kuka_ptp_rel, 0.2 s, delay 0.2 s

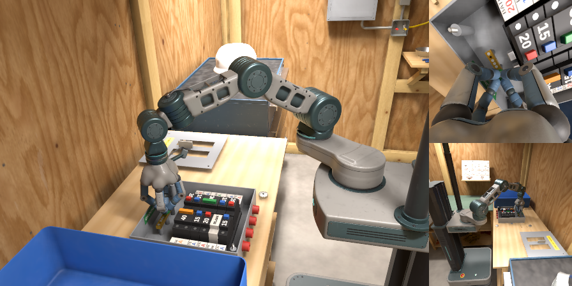R joints 39 -76 50 63 1 66 -72, 592 192 69, 1 -1 -100, -30 95 -1, 8, tips 0 -14 153, 14 0 153, 0 13 153, -13 0 154. Torso joints 580. Base. Camera 202 931 704, 26 -84 -47, -96 -26 -6

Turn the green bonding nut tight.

PTP_REL {A1 -0.99, A2 1.12, A3 -0.72, A4 1.32, A5 -0.10, A6 -0.64, A7 23.66}
GRIP(0.0)
